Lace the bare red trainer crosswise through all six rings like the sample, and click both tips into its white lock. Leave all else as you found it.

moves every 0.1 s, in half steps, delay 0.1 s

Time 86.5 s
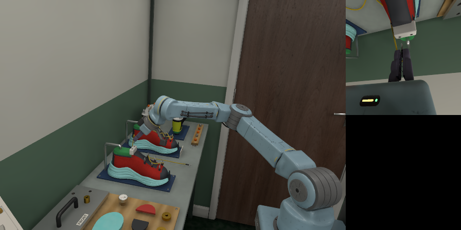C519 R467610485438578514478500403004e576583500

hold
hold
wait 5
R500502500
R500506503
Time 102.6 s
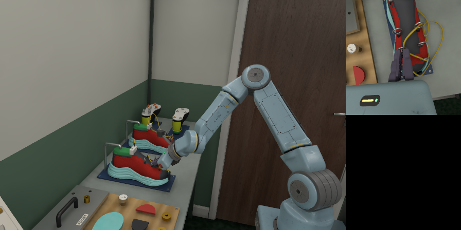C519 R489629473427563527530494595004e580537477

R494488502503500510500
R496492501
hold
R500500500
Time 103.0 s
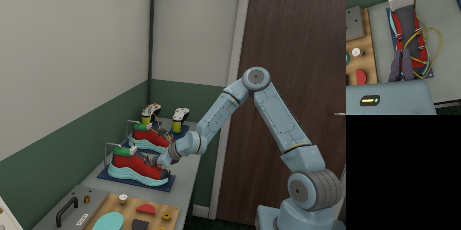C519 R488626473423558528530494595004e582540480

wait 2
R501498504495504494500
R502494512490506485500
R502490516484506477500
R503488523482508474500
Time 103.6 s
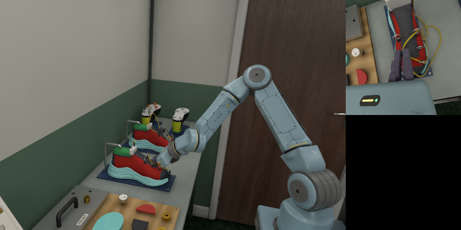C519 R488626474427563527532496595004e581537477

R501488520487506480500
R498492517494502489500
R498498517498500494500
R500502516497500492500e484492480
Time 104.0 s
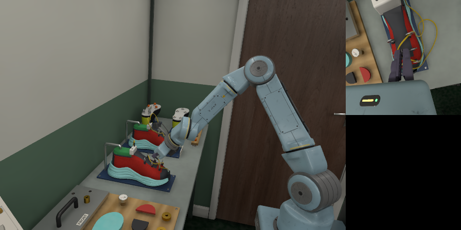C519 R488624478438575523535500594004e578528464

R498502514497502492500e480490472
R498500514498502494500e478490466
R500504516498500494500e467490455
R501506514497500492500e456490441
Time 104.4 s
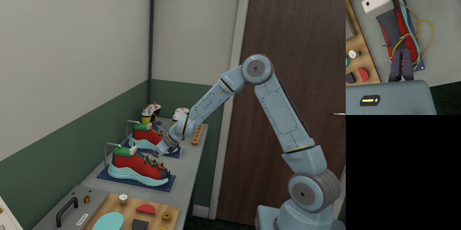C519 R488624482442578522535500593004e574526458

R498500514498500494500e454492432
R496494521498500494500e452498433
R498496532499500493500e453508450
R498504540497502490500e456516471
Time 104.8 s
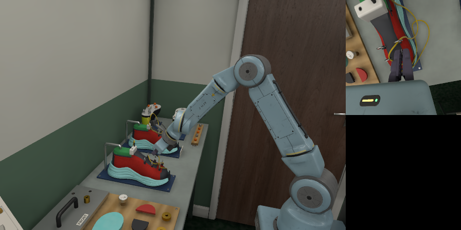C519 R487624485445581520535501594004e564524445

R499508541496502488500e462522487
R503516546497500490500e467526503
R509534559499500493500e475534533
R513550571498500494500e478542553
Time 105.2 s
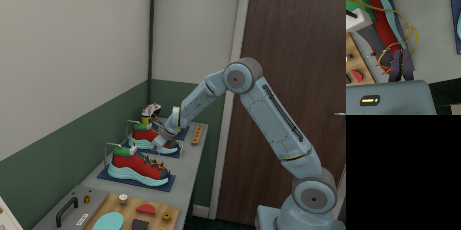C519 R487626494452586518535500594004e556528441

R519560572497500490500
R523558558494498482500
R525554541490496475500
R526550530489496470500
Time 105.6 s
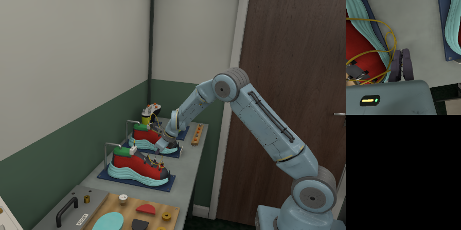C519 R491638508459590515535500594004e549539451

R524548524491498469500
R517548522492498473500
R500546516495498484500
R485538510
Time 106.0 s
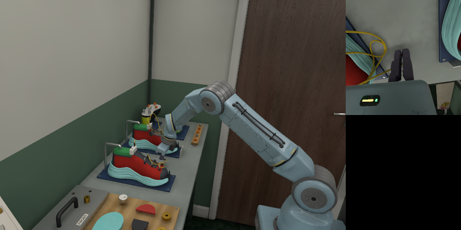C519 R496649514479598507533500595004e540551453

R476520509
R479508506500500500510
R490502503500500500508
hold
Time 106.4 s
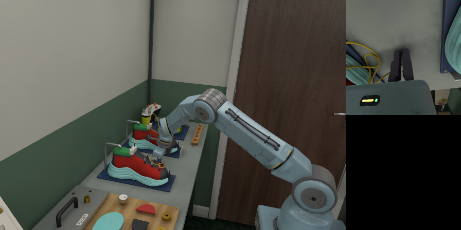C519 R492654516482598506532500595009e536558455

hold
R500496500
R501484502
R507476499496504495500
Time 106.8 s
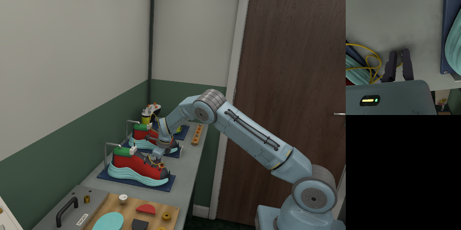C519 R492654516482598506532500595014e536559455

R519476492493510485500
R526478487491514476500
R526482487493512478500
R518490491494510482500
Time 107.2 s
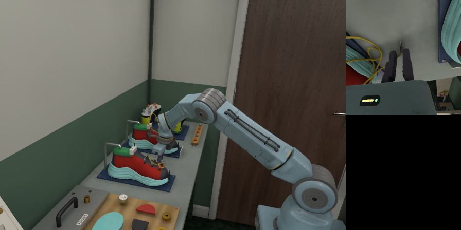C519 R495649515492600503538500592014e535558452

R509496495
hold
hold
hold
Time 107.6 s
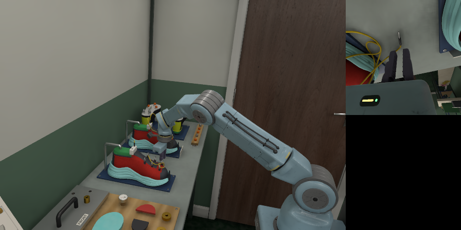C519 R498647514500600500542500591014e534559451

R502510499500506500500
R502520496500514500500
R501528494500518500500
R499528496498518501500
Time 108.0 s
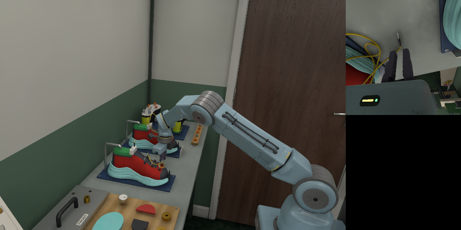C519 R498649514500600500547500588014e533560451

R500524497498512501500
R500516500500504500486
R500508500
R500502500
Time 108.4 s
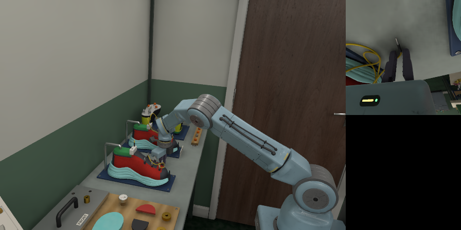C519 R498654513500600500554500584012e532563451

hold
hold
hold
R500498500
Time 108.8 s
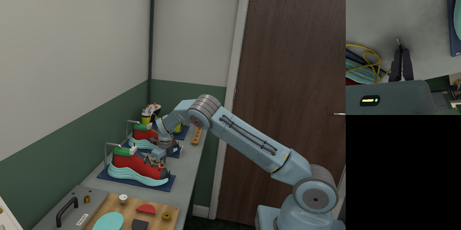C519 R498655513500600500554500584004e532563451

R500488500500496500500
R500472497497490500500
R503448488493478501500
R505432473489466499500
